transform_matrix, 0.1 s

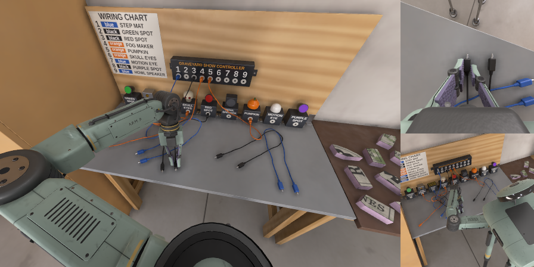R 569 184 24, -25 -8 -96, -32 95 1, 13. Base. Head 11 46. Camera 235 16 548, 69 13 -71, 19 -98 0
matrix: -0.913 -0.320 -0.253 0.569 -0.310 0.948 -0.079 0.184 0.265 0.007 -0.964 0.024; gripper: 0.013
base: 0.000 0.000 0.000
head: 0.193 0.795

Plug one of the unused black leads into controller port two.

matrix: -0.913 -0.320 -0.252 0.569 -0.310 0.947 -0.079 0.184 0.264 0.006 -0.964 0.038; gripper: 0.000
